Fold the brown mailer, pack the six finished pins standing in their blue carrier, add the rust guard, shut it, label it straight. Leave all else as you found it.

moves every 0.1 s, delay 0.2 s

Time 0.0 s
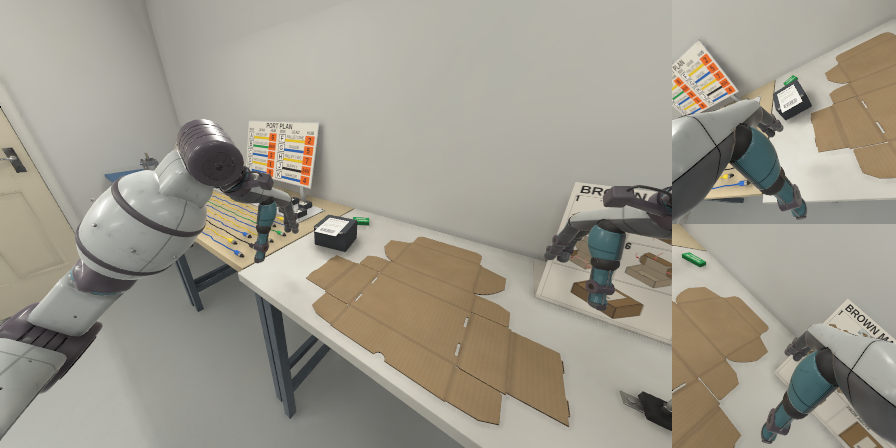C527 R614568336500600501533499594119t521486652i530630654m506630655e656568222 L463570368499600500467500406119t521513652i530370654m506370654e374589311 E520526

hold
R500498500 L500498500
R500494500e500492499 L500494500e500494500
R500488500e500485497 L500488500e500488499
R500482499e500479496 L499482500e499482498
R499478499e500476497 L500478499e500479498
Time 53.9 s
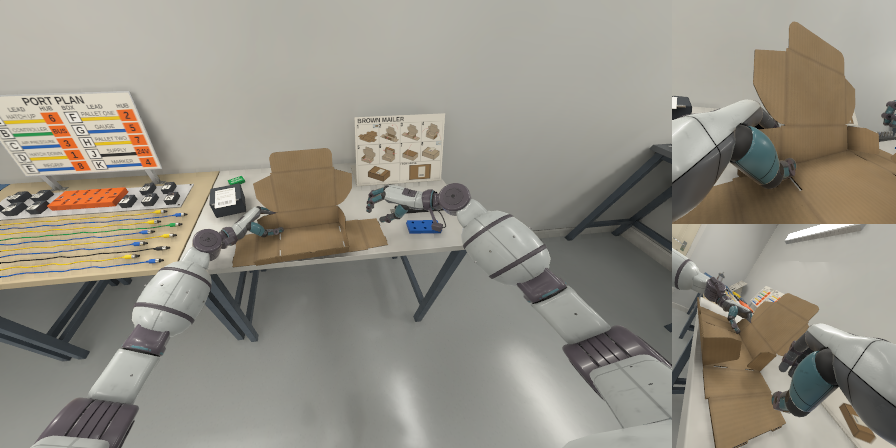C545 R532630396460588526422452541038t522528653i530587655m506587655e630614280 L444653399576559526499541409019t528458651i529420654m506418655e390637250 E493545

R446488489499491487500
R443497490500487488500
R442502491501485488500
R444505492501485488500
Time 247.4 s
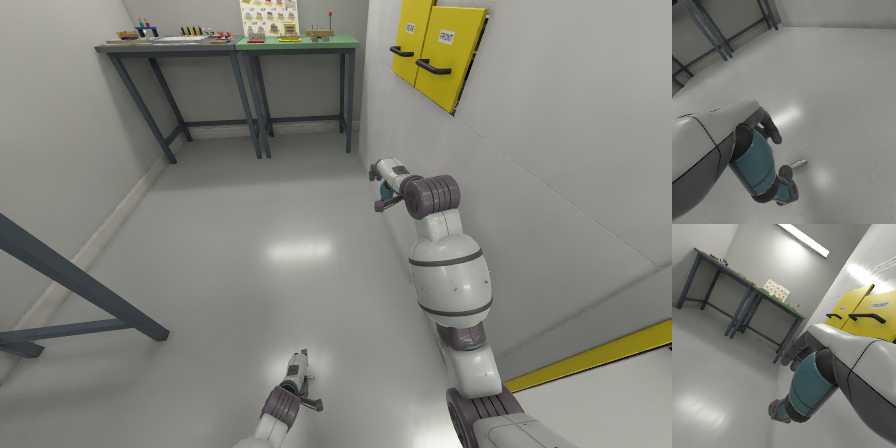C545 R532603391487586549487449585067t522514653i530601655m506602655e572642259 L470747296507600500509500400024t524473633i525411635m508446593e432648171 E493545

L502510499499500505500t500496500i501505500e501502507
L500513501500500502500i500505500e503502506
L500512500t500498500
Lt500498500
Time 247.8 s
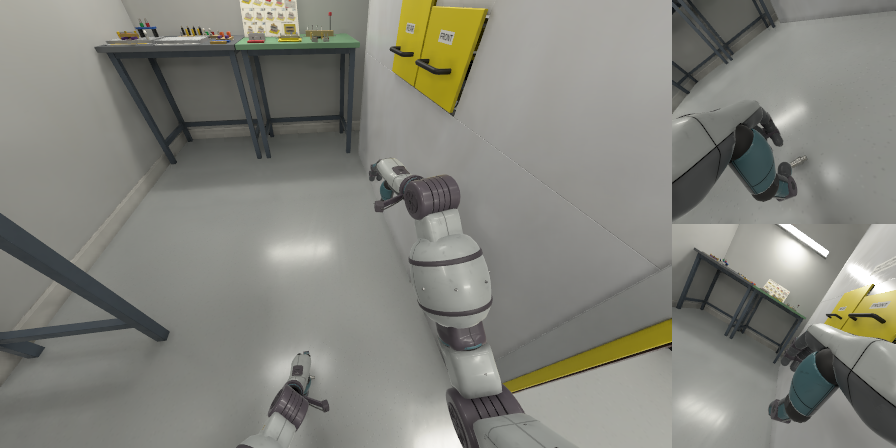C545 R532603391487586549487449585067t522514653i530601655m506602655e572642259 L470750296500600500509500400017t524469633i526417635m508446593e432648173 E493545

Lt500497500
Lt500500499i500501499
L500501500t500498499i501503499m500500497
L500504500t500498500i500499500m500499500e497500503
L500512500t500499500i500501500m500500499e492500509
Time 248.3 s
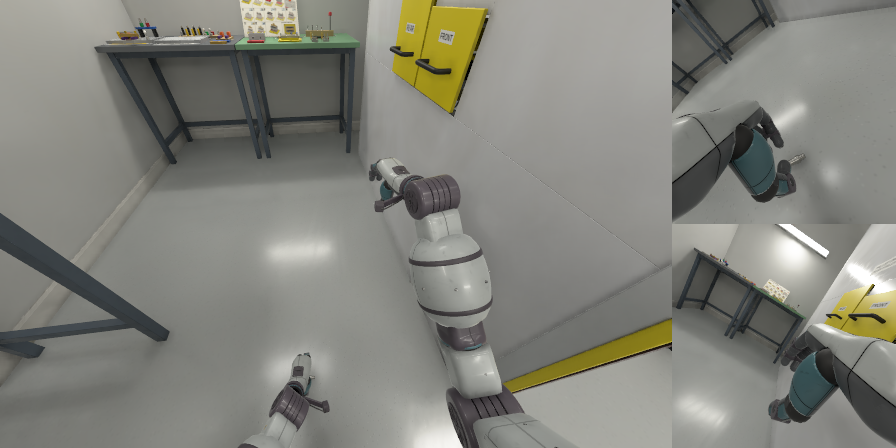C545 R532603391487586549487449585067t522514653i530601655m506602655e572642259 L470752296500600500508500400013t524466633i526419635m508446593e433649174 E493545

L499518500i500498501m500500502e492501513
L498520501e498502512
L500516501i500499500m500500501
L500509500
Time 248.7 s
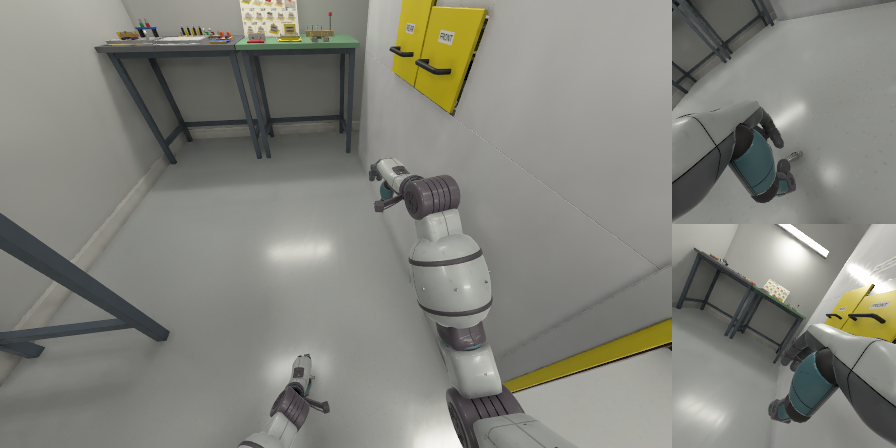C545 R532603391487586549487449585067t522514653i530601655m506602655e572642259 L470758296500600500508500400012t524465633i526420635m508446593e431649178 E493545

hold
hold
hold
L500501500
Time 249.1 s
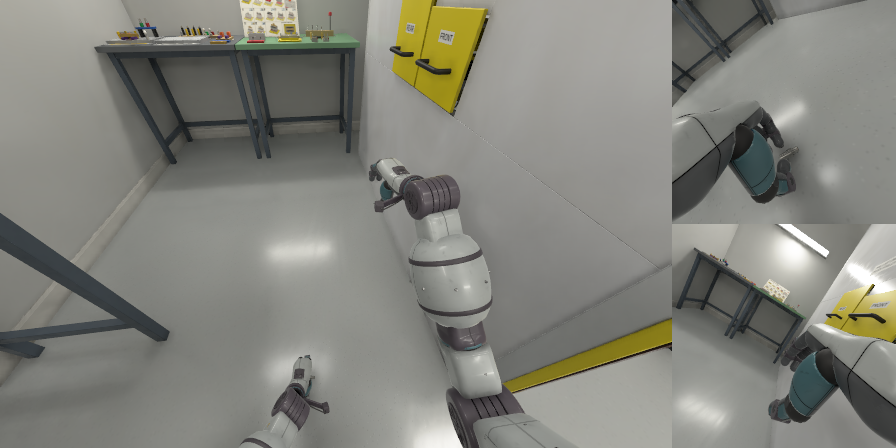C545 R532603391487586549487449585067t522514653i530601655m506602655e572642259 L470761296500600500508500400012t524465633i526419635m508446593e432650179 E493545

L500503500
L500504500
L499505500
L500504500
L500504500
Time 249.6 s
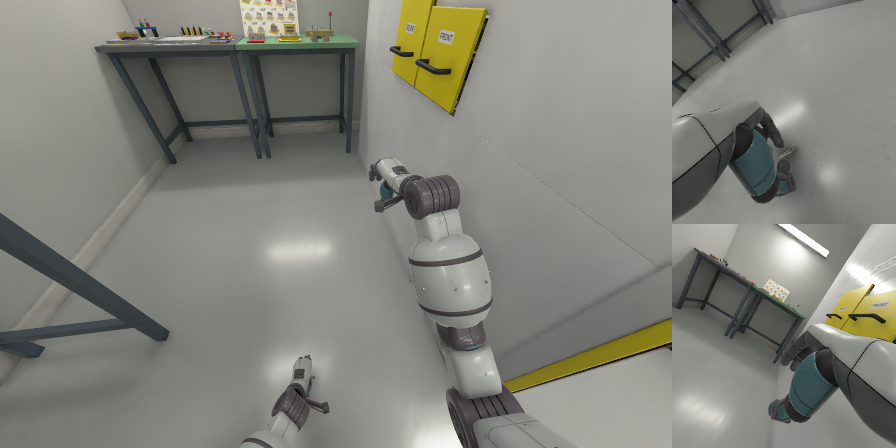C545 R532603391487586549487449585067t522514653i530601655m506602655e572642259 L470762296500600500508500400012t524465633i526419635m508446593e433650179 E493545

L500503501
L500503501
L501503500
L500504499
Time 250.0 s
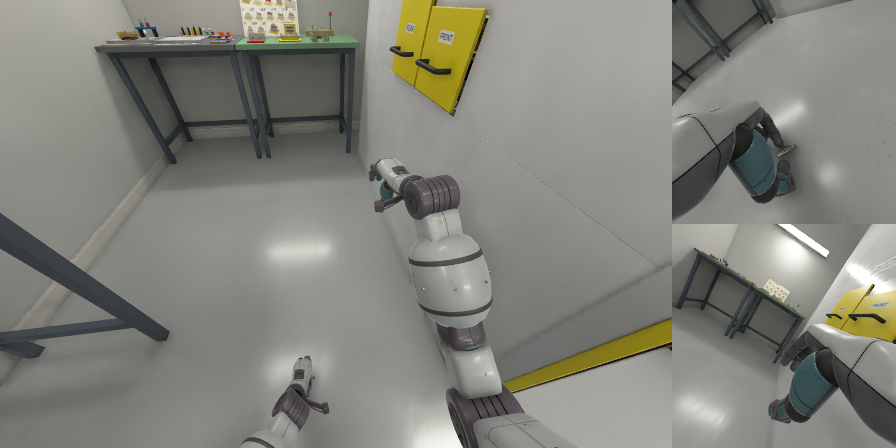C545 R532603391487586549487449585067t522514653i530601655m506602655e572642259 L469764296500600500508500400012t524465633i526419635m508446593e434650180 E493545

L500503500
L500500500
hold
Li499499501
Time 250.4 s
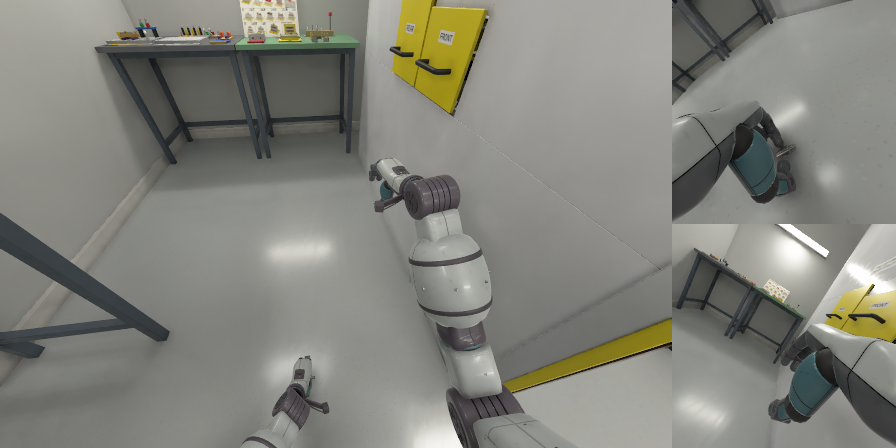C545 R532603391487586549487449585067t522514653i530601655m506602655e572642259 L469765297500600500508500400012t524465633i526420634m508446593e434650180 E493545

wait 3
L500500499t500498501i500501501
Lt500495501i501504501
Li501505500
Lt500497500i501505500
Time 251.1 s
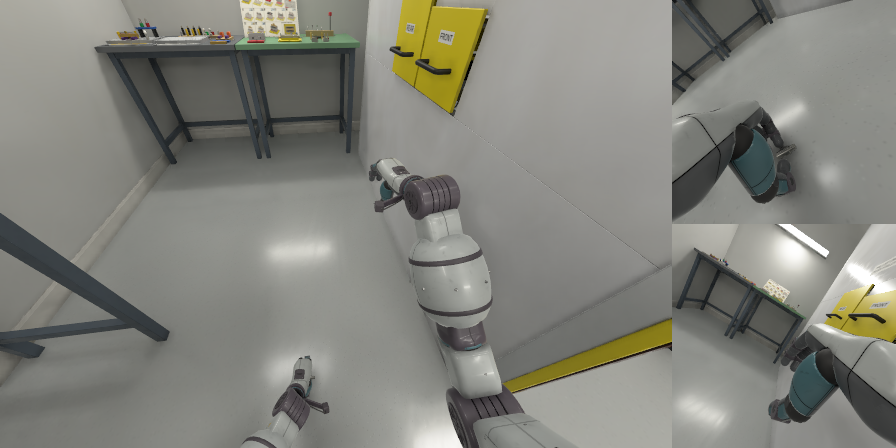C545 R532603391487586549487449585067t522514653i530601655m506602655e572642259 L470764296500600500508500400011t524464633i526420635m508446593e434650180 E493545

Li500505500
Lt500498499i500505500
Lt499497500i500505500
Lt500496500i501505500
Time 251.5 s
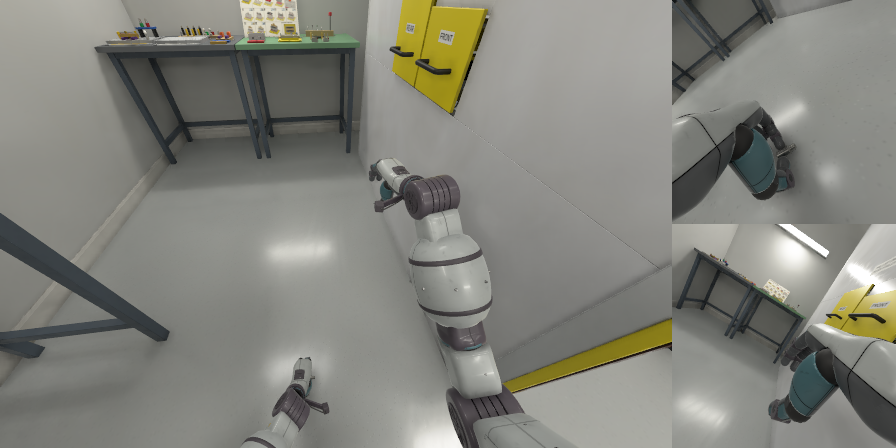C545 R532603391487586549487449585067t522514653i530601655m506602655e572642259 L470764296500600500508500400004t525460634i527426635m508446593e434650180 E493545

Lt500496500i500502500
L500501500t500500499i500501499m500500499
Lt500498498i500503498m500501496
hold
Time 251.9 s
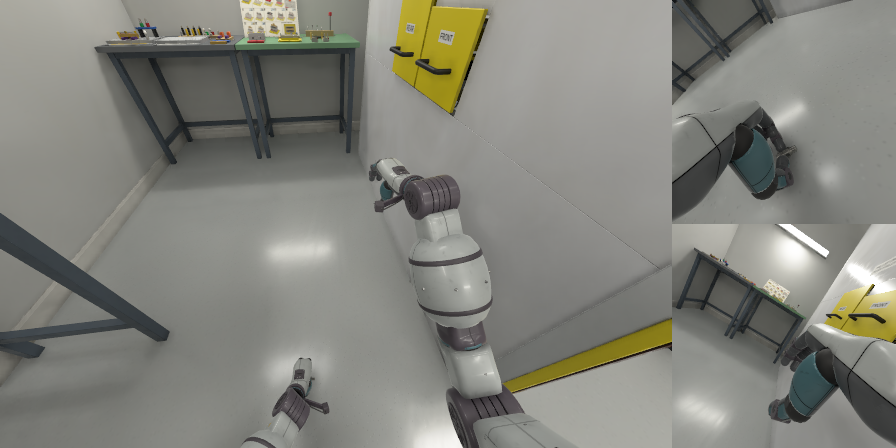C545 R532603391487586549487449585067t522514653i530601655m506602655e572642259 L470764296500600500508500400000t524457634i527429636m508446593e434650180 E493545

Lt501496499i501504499m500500496
Lm500500496
Lm500500496
Li500503499m500500496
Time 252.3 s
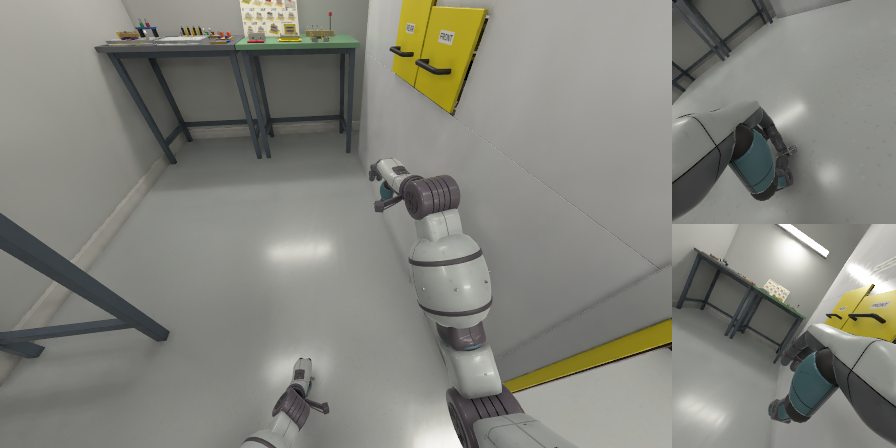C545 R532603391487586549487449585067t522514653i530601655m506602655e572642259 L470765296500600500508500400000t524457633i527430635m509446588e434650180 E493545

Lm500500496
L500499500
L500496500m500499497
L500493500
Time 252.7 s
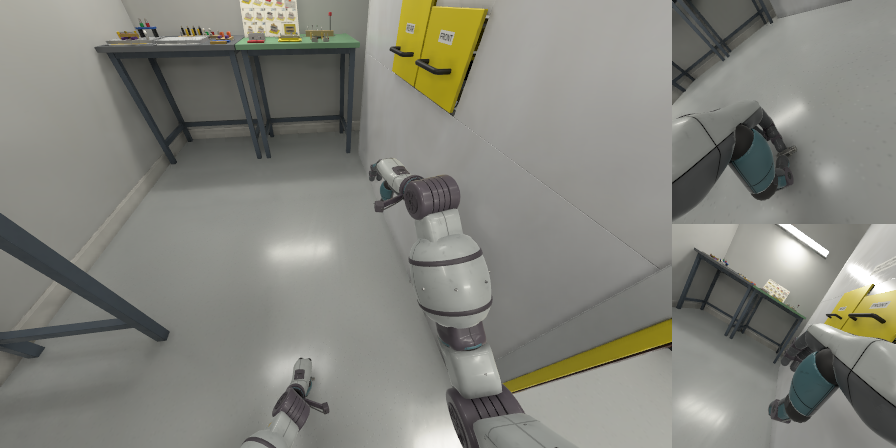C545 R532603391487586549487449585067t522514653i530601655m506602655e572642259 L470764296500600500508500400000t524457633i527430635m509446583e434650180 E493545

L500491500
L500490500
L500490500
L500490500
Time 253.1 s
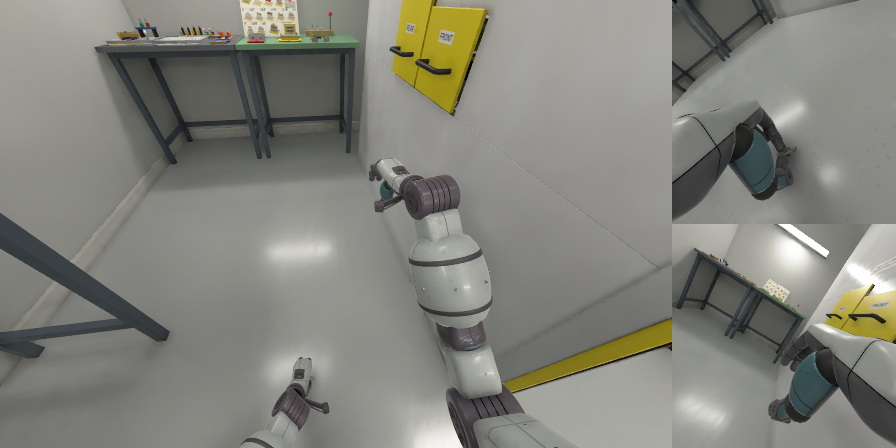C545 R532603391487586549487449585067t522514653i530601655m506602655e572642259 L470762296500600500508500400000t524457633i527430635m509445581e433650179 E493545

L500490500
L500492500
L500495500
hold
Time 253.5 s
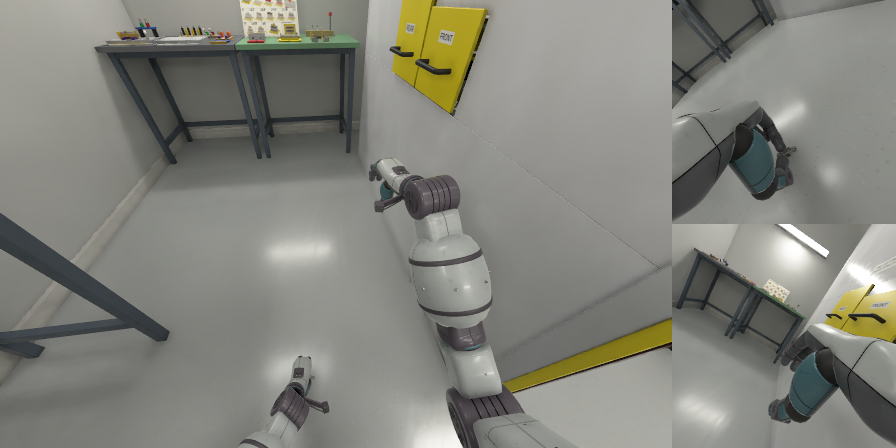C545 R532603391487586549487449585067t522514653i530601655m506602655e572642259 L470757296500600500508500400000t524457633i527430635m509445581e431649177 E493545

hold
hold
R500499500 L500498500
R500496500e501496500 L500496501e498496501
R500491500e502491499 L500492501e499492501
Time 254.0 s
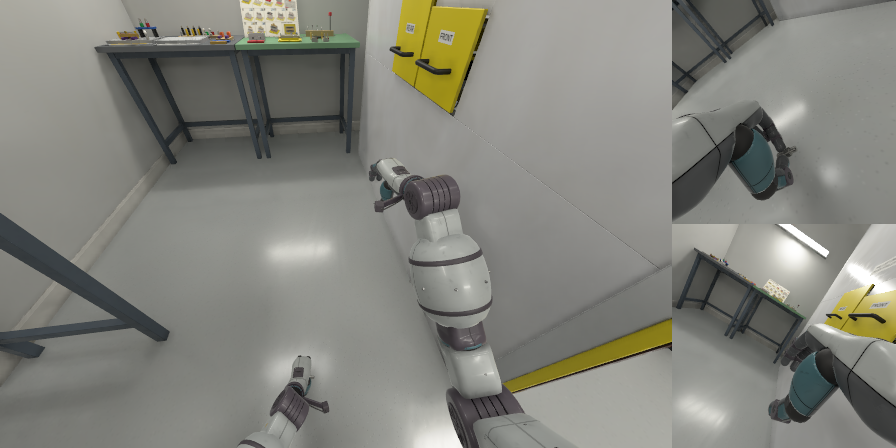C545 R532603391487586549487449585067t522514653i530601655m506602655e572642259 L470757296500600500508500400000t524457633i527430635m509445581e431649177 E493545

R500487500e502486498 L500488502e500488502
R500485499e502482497 L500485501e500484501
R500482500e502479497 L499482501e500481501
R500478500e502475497 L499478500e501478500
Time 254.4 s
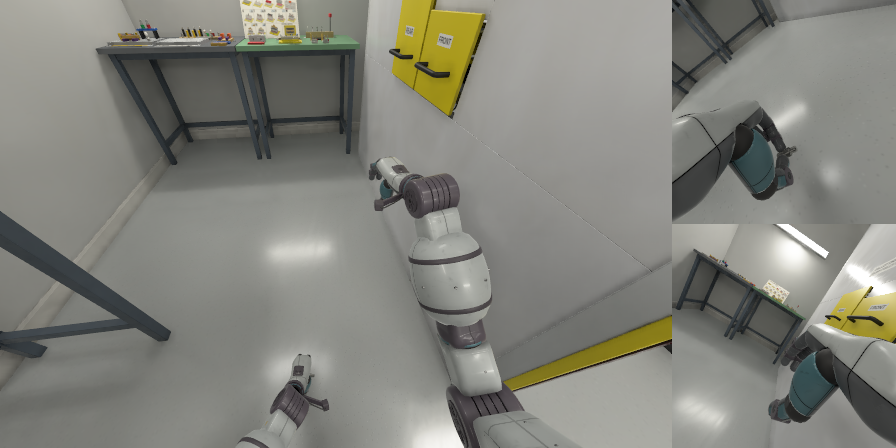C545 R532603392487586549487449585067t522514653i530601655m506602655e573642260 L470757298500600500508500400000t524457633i527430635m509445581e430649178 E493545

R500475500e502473498 L500476500e500476499
R500471500501500500500e501472499 L501472501501500500500e499476499
R500472500e501473499 L500473501e499476499
R500475500e501473499 L500475501e500477500
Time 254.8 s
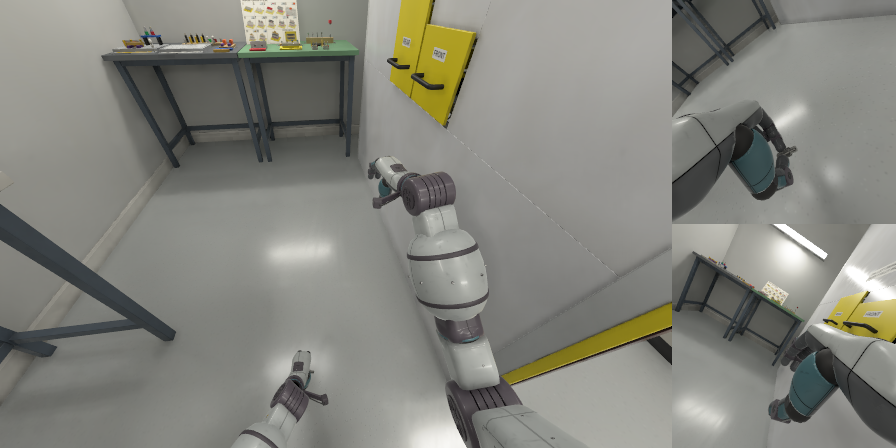C545 R531603395487586549487449585067t522514653i530601655m506602655e573640263 L469758302500600500508500400000t524457633i527430635m509445581e430649182 E493545

R500478500e501474498 L500478501e501477501
R500479500e501475497 L500478500e501477501
R500479500e501475497 L500478500e500477501
R500478500e500475498 L500478500e500478501
